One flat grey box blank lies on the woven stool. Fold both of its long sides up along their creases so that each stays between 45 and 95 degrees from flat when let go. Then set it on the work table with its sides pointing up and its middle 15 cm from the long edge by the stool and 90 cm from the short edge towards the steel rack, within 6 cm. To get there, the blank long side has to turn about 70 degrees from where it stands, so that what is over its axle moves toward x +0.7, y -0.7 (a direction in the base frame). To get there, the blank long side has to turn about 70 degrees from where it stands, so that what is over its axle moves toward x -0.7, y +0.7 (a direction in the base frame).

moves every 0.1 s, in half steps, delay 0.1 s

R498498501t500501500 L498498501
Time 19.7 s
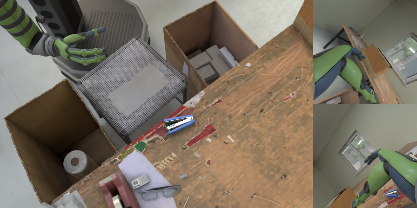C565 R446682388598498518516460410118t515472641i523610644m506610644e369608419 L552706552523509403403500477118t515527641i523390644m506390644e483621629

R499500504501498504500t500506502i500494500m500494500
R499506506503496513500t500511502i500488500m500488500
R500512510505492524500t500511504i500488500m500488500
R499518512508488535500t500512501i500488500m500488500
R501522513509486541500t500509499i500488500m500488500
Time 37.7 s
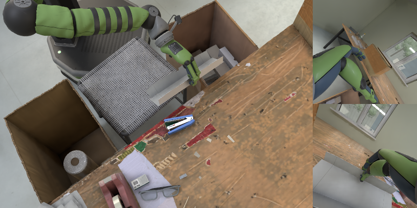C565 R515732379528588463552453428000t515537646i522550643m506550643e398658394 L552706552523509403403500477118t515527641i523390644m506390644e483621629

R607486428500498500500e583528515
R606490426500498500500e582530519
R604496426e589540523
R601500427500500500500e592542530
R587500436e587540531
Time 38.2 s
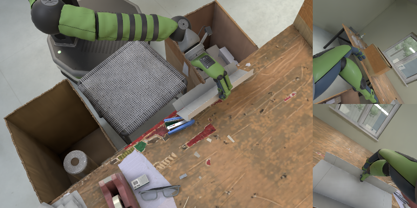C565 R538729363527589464553455428000t515537646i522550643m506550643e416663398 L552706552523509403403500477118t515527641i523390644m506390644e482621629

R568500448
R540500470
hold
R503500497
hold
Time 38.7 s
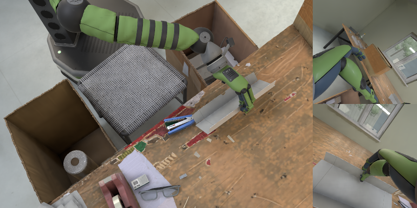C565 R552729353527589464553455428000t515537646i522550643m506550643e429668403 L552706552523509403403500477118t515527641i523390644m506390644e482621630

hold
R500520498500500500500
R503542495502500500500
R509562490503500503500
R511566486503500503500e531550516
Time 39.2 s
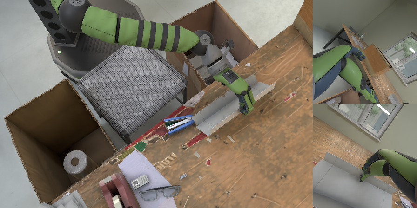C565 R552733352527589464553455428000t515537646i522550643m506550643e430670403 L552706552523509403403500477118t515527641i523390644m506390644e482621630

R512566484503500503500e533554518
R509562486503500503500e528548519
R509548490e523538518
R503536495502500500500
R500520498502500500500
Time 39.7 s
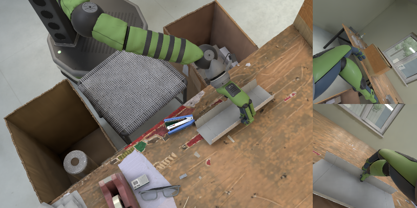C565 R555747349525591467554458427000t515536646i522550643m506550643e436680406 L552706551523509403403500477118t515527641i523390644m506390644e482621629

hold
hold
hold
hold
Rt501507500i499493497m500495498
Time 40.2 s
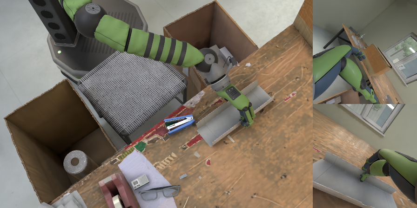C565 R555749348525591468554459426000t515537646i522550643m506550643e437681407 L552706552523509403403500477118t515527641i523390644m506390644e482621630

Rt500502500i500498499m500498499
Rt500499500i500501500m500501500
Rt500499500i500501500m500502500
Rt500498500i500502499m500502499
Rt500497500i500502499m500502499
Rt500495501i499503500m500503500
